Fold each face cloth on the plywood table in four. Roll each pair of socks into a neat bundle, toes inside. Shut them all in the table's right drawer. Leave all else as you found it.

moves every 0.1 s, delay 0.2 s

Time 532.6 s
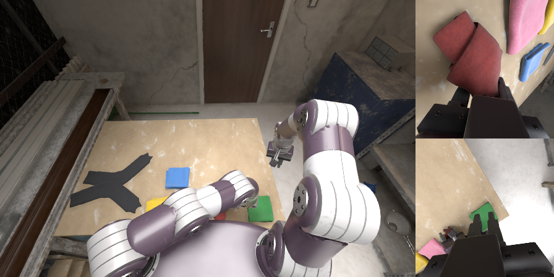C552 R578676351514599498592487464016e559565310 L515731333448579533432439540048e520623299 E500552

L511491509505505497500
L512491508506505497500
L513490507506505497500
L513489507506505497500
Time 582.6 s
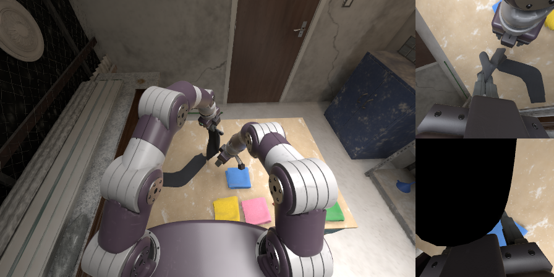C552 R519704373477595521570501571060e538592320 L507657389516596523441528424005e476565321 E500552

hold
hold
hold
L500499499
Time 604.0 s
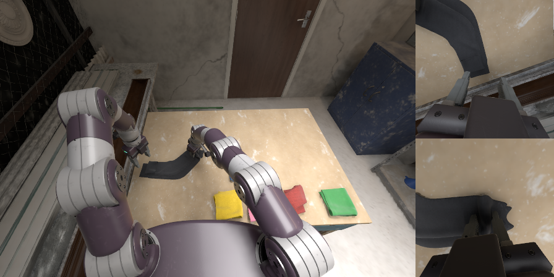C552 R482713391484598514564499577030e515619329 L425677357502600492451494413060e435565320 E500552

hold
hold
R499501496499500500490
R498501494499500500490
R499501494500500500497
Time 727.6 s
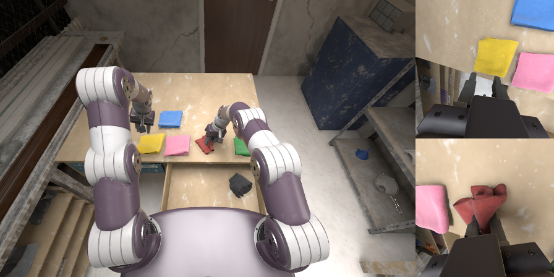C555 R502702384466594494592534520020e532602335 L425665380474596508596526500035e445562325 E500555

R501502498500500499490
R501502498500500499491
R501502498500500500491
R501502498499500500491
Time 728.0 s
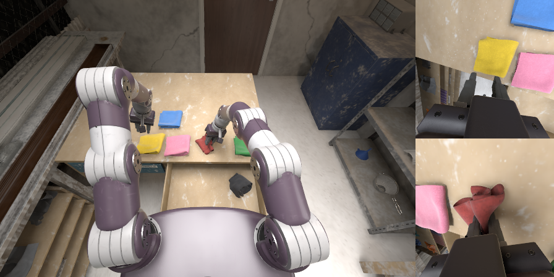C555 R502702383466594493592534520018e532602335 L425665380474596508596526500035e445562325 E500555

hold
hold
hold
hold
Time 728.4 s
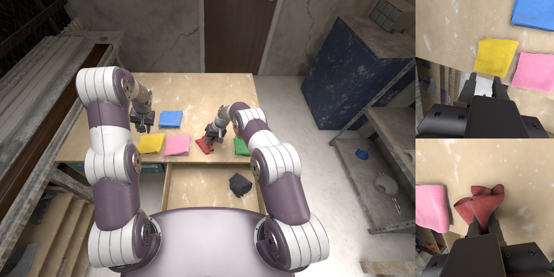C555 R502701383466594493592535520018e532603335 L425665380474596508596526500035e445562325 E500555

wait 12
R500499497
R500495497
R499490496
R499486496
R499484496
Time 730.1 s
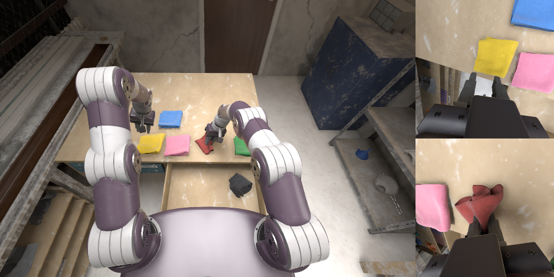C555 R502700383466594493592535520017e532601335 L425665380474596508596526500035e445562325 E500555

R500483496
R501482495
R501483495500500500500
R501483495
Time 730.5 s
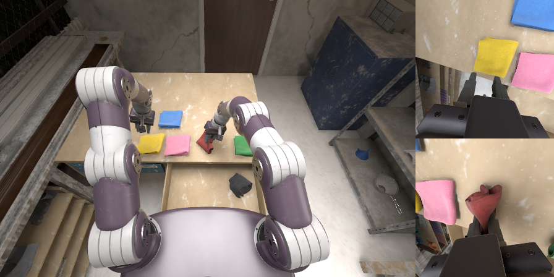C555 R501693382466594493592534520017e531595333 L425665380474596508596526500035e445561325 E500555

R502484494
R502487494
R502490496
hold
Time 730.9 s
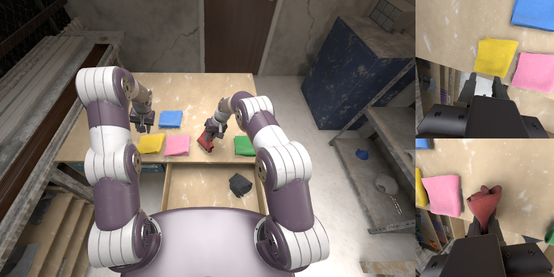C555 R502687380467594493592534520017e532588331 L425665380474596508596526500035e445561325 E500555

hold
R500499499
hold
hold
hold
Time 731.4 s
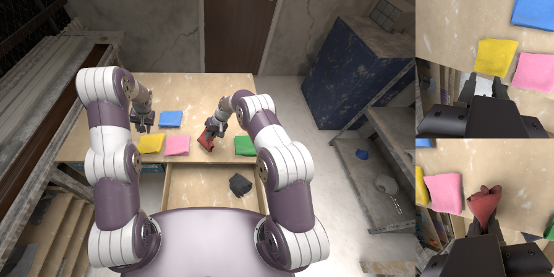C555 R502685379467594493592534520017e532586331 L425665380474596508596526500035e445562325 E500555

hold
R503498494500497500500
R506497489500493500500
R508497483500488499500
R510497479500485499500
R511496478501483499500
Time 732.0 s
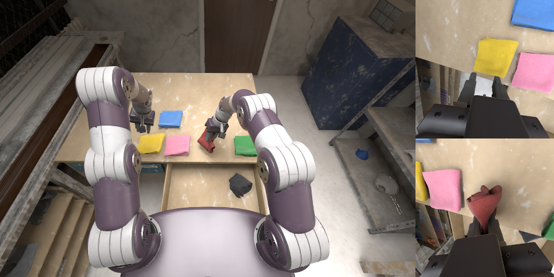C555 R503684377467594491591534524017e533584330 L425665380474596508596526500035e445561325 E500555

R511497478500483499500
R511498479500483499500
R511498479500483499500
R511498481500483499500
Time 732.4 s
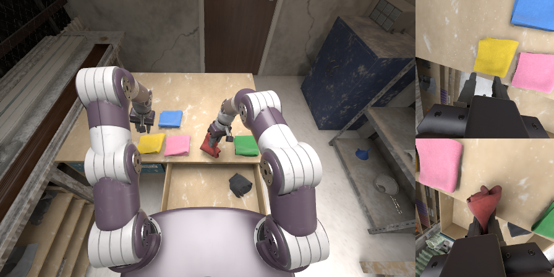C555 R507683368471595485583532546017e533580328 L425665380474596508596526500035e445562325 E500555

R511499481500483499500
R511500482500482500500
R510500484500482500500
R510501484500483500500
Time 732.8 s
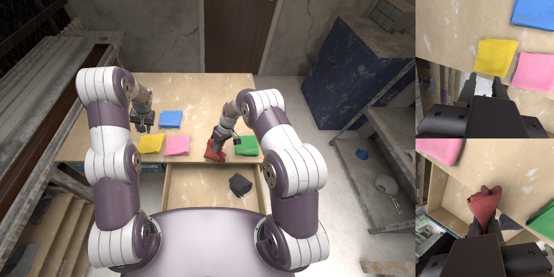C555 R511683360477595479569531565017e534577326 L425665380474596508596526500035e445562325 E500555

R510501485500483500500
R510502485500483500500
R510503486500483500500
R510503486500483500500
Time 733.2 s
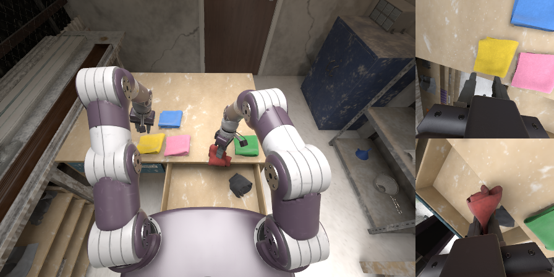C555 R516684354483595474550531581016e534576324 L425665380474596508596526500035e445562325 E500555

R510503486500483500500
R510503487500483500500
R510503486500483499500
R510503486500483499500
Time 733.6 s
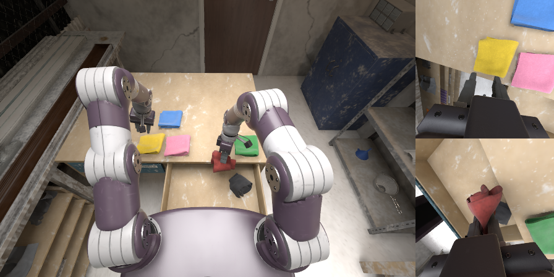C555 R520686348490595471528531591016e534575323 L425665380474596508596526500035e445562325 E500555

R510504486500483500500
R510504485500483500500
R510503485500483500500
R510503485499483500500
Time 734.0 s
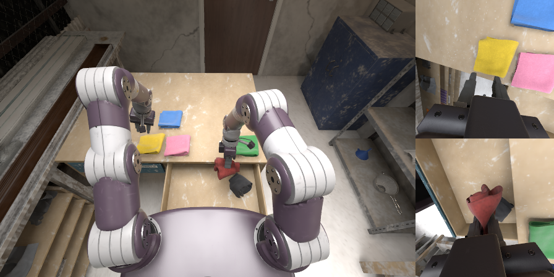C555 R524688342499595469504531595016e533575322 L425665380474596508596526500035e445562325 E500555

R511503484498483499500
R511503484499483499500
R510503484499483499500
R510503484499483500500
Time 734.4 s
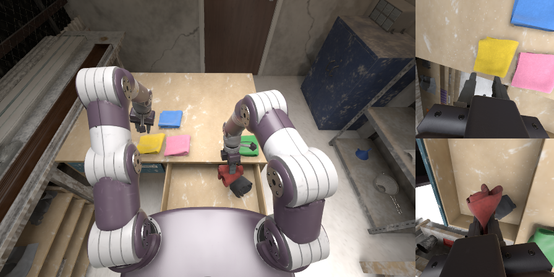C555 R528689336507595469480532593016e532574320 L425665380474596508596526500035e445562325 E500555

R510504483498483500500
R510504483499483499500
R510504484499483499500
R510504483499483499500
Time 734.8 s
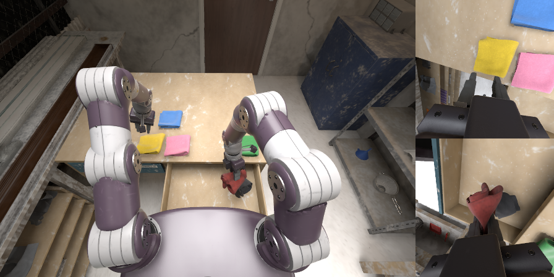C555 R533691329516594470458534584016e531573318 L425665380474596508596526500035e445562325 E500555

R510505484499483499500
R510505484499483500500
R510505484498483500500
R509505484499483499500
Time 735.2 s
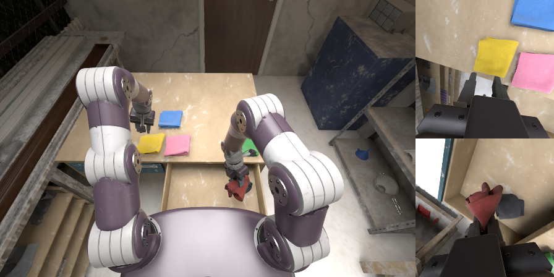C555 R537694322524593474438536570016e529574316 L425665380474596508596526500035e445562325 E500555

R509506483499483498500
R509506483499483497500
R509506482499484497500
R509507482499484497500
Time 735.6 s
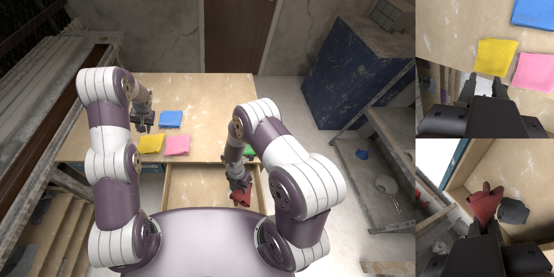C555 R541696316532592479423538551016e527575314 L425665380474596508596526500035e445562325 E500555

R509508482499483497500
R509509483499483498500
R508510485499484498500
R508512488499484497500
